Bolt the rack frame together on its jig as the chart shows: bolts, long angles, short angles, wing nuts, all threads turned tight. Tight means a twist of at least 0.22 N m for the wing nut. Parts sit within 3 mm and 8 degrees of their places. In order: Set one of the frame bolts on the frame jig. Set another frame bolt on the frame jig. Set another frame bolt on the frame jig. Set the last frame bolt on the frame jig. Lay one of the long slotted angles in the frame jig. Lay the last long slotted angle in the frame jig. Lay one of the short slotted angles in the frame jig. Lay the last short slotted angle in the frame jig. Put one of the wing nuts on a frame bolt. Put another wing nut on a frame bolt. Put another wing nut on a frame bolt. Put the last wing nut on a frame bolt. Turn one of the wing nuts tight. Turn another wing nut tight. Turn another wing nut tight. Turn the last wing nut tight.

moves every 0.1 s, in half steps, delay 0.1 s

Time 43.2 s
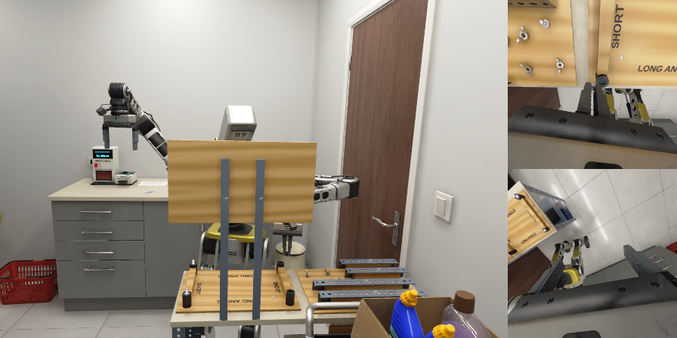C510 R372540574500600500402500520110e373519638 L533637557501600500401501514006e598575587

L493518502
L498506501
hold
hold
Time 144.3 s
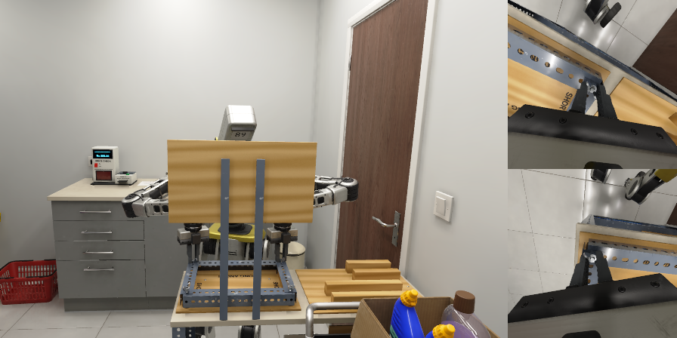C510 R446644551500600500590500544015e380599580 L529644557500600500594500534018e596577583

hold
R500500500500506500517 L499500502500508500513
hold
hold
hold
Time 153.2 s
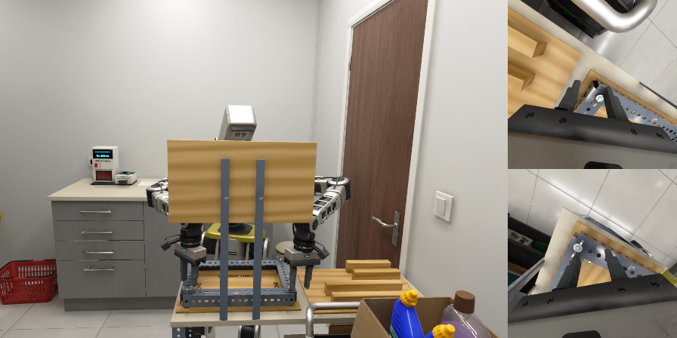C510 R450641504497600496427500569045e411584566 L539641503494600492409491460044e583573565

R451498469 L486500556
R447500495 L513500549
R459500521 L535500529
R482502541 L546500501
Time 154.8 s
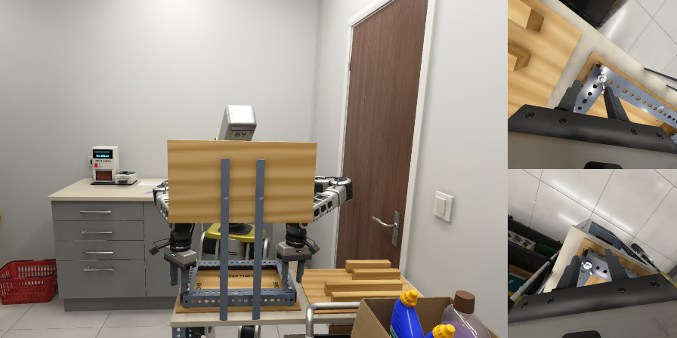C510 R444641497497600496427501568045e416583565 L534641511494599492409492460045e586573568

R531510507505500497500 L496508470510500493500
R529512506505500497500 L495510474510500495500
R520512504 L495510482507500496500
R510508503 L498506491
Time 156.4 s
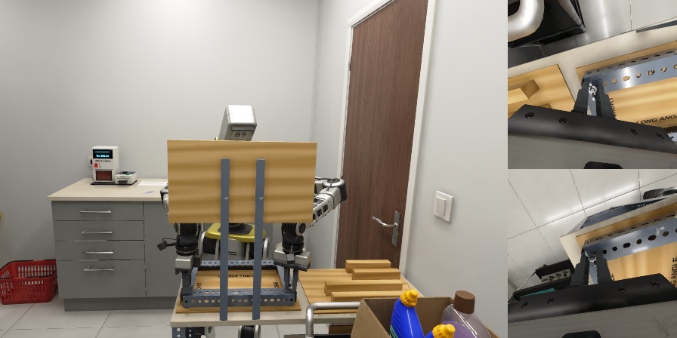C510 R450644498500600500512500599014e423585565 L533644505500600500414500550014e577573560

R500500500499586502500 L502500499500586500500
R500500500499556502500 L502500499500556500500
R500500500500542500500 L502500499500542500500
R500500500500538500500 L502500499500540500500
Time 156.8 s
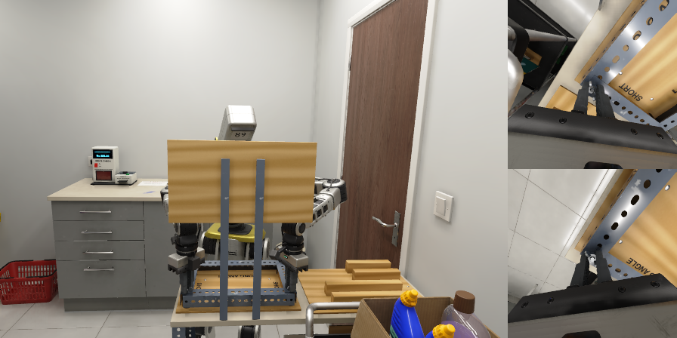C510 R450644498500600500565500576014e423585565 L533644505500600500455500589014e578573560

R500500500500538500500 L502500499500540500500
R500500500500540500500 L502500499498540499500
R500500500500540500500 L502500499498540499500
R500500500500538500500 L502500499500540500500
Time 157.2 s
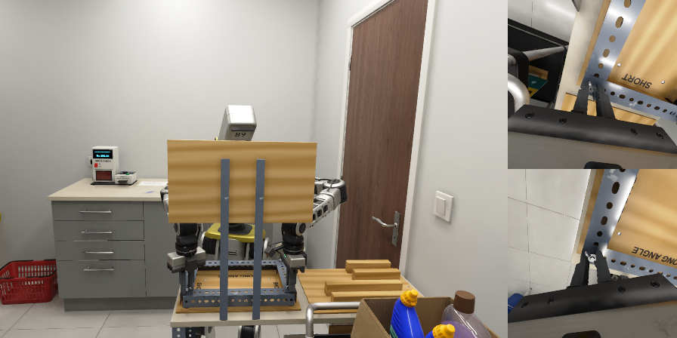C510 R450644498501600500584500554014e423585565 L533644505500600500483500599014e578574560

R500500500499538502500 L502500499500540500500
R500500500499540502500 L501500498498540499500
R500500500500540500500 L501500498498540499500e497494497
R500500500500540500500 L501500498500540500500
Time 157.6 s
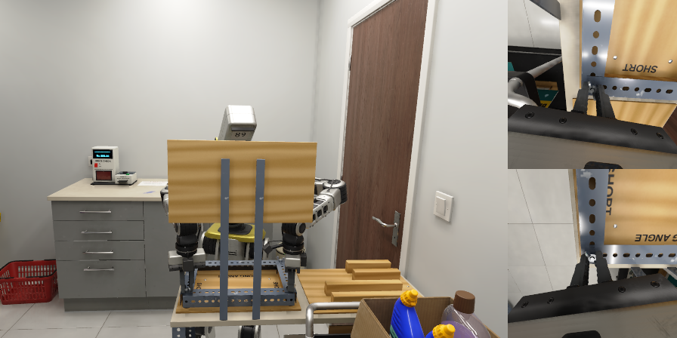C510 R450644498500600500596500527014e423585565 L533644505500600500512500599014e578574560

R500500500500540500500 L501500498500542500500
R500500500500486500500 L500500500500488500500
hold
hold
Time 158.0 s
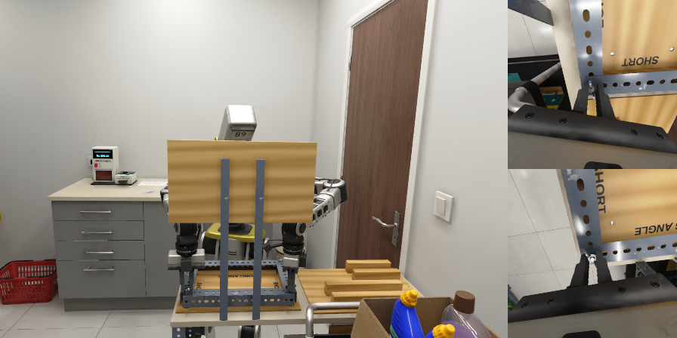C510 R450644498500600500598500521014e423585565 L533644505500600500518500598014e578574560

hold
hold
R500500500500528500500 L500500500500528500500
R500500500500556500500 L500500500500556500500
R500500500500560500500 L500500500500560500500
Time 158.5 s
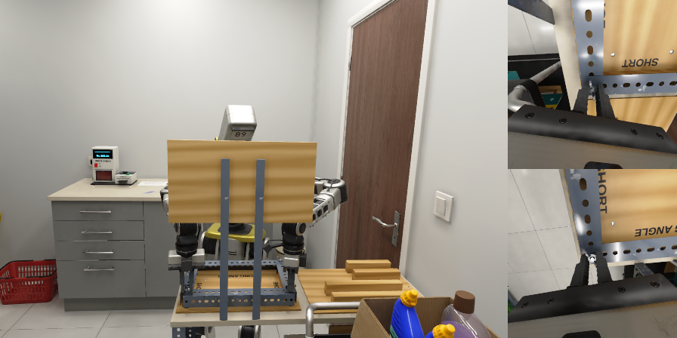C510 R450644498500600500599500514014e423585565 L533644505500600500525500597014e578574560

R500500500500552500500 L500500500500554500500
R500500500500540500500 L500500500500542500500
R500500500500528500500 L500500500500530500500
hold
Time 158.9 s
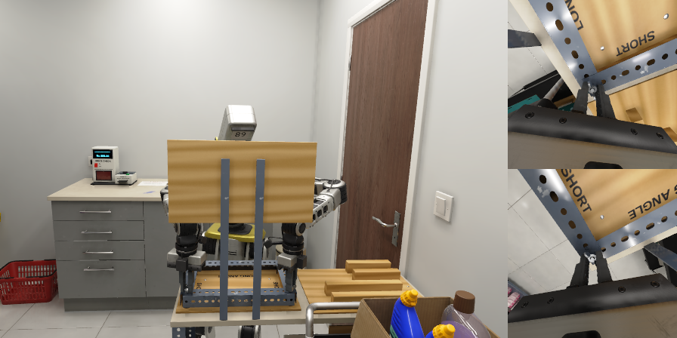C510 R450644498500600500597500477014e423585565 L533644505500600500558500582015e578574560

R500500500500506500500 L500500500500508500500
hold
hold
R500500500500502500518 L500500500500504500517
hold
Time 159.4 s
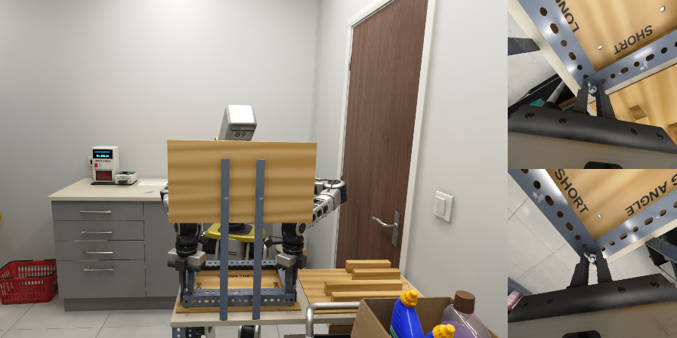C510 R450644498500600500596500472014e423585565 L533644505500600500562500578015e578574560

hold
hold
R500492500 L500492500
R500476500 L500476500
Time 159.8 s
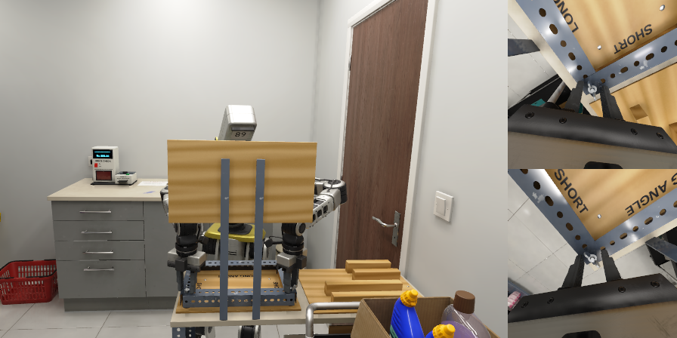C510 R450644498500600500596500471032e423585565 L533644505500600500563500577032e578574560

R495456509 L503456511
R489440524 L506440529
R479440544500500500540 L513438549500500500540
R472452563500498500540 L519450566500500500540e543484548
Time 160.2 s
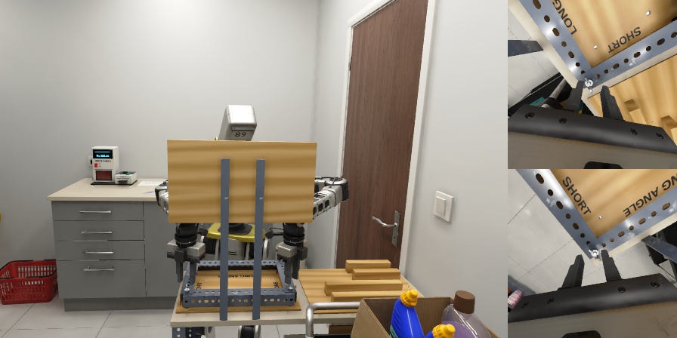C510 R449635500500600500596500471032e416582565 L534635508500600500564500577032e580572562

R466462574500498500540 L522462577500500500540e545490554
R461462585502498501516 L525464588500500500510e550500566
R457458592502496499500 L526460597e548506572
R456456596e409480543 L527456601
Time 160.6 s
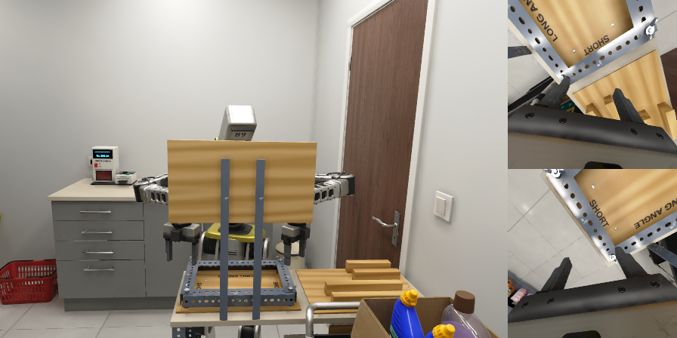C510 R442625516500600499596500472080e394580569 L538625524500600499564501577080e591570575

R456458596502498501500e416472545 L527458601
R458460588502496501500 L527462595
R463464577e444462544 L524466584
R473474559e458466536 L518474561
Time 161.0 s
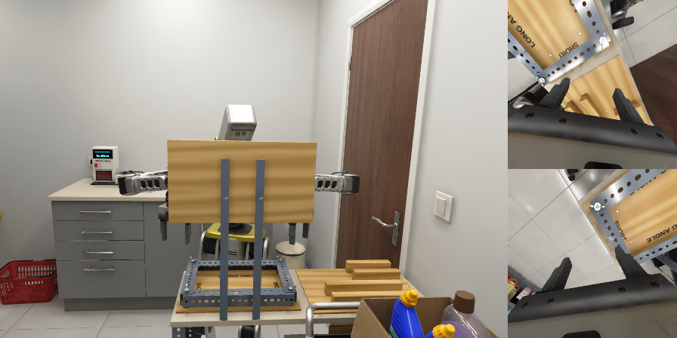C510 R432616536500600499597500475080e376576579 L544616546500600499564501577080e599573592

R482482541e474486524 L513482541
R492492521e488496511 L507490521
L502498507
hold
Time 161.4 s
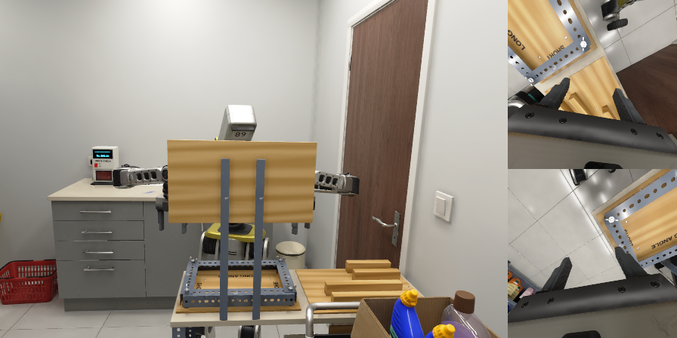C510 R428612546500600499597500475080e369571585 L547612556500600499564501577080e602577599

hold
hold
R500500500
hold
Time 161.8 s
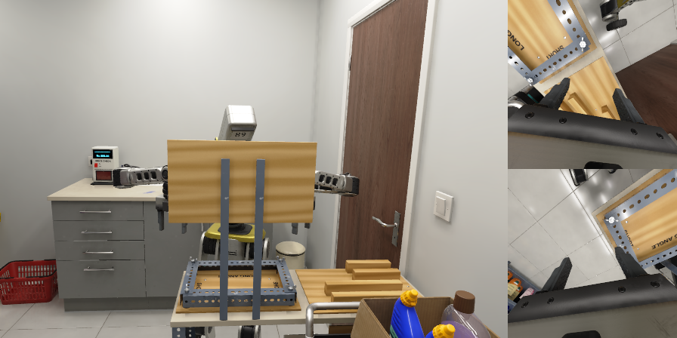C510 R428612546500600500597500475080e369571585 L547612556500600500564500577080e602577599

hold
hold
hold
hold
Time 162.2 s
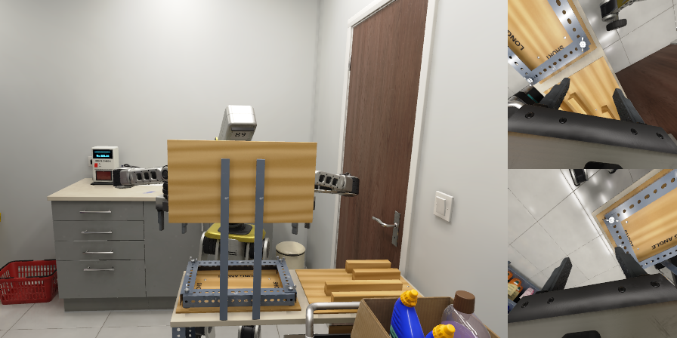C510 R428612546500600500597500475080e369571585 L547612556500600500564500577080e602577599

hold
hold
hold
hold
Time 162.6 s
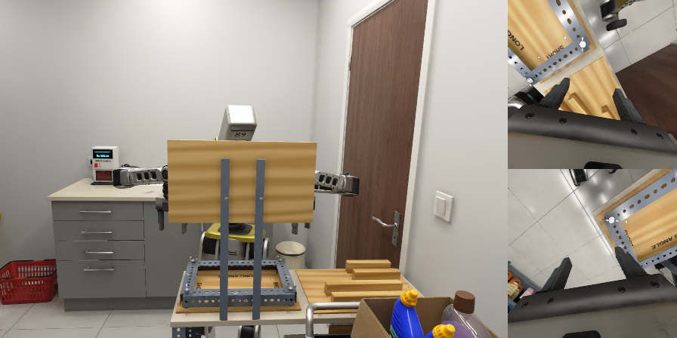C510 R428612546500600500597500475080e369571585 L547612556500600500564500577080e602577599

done
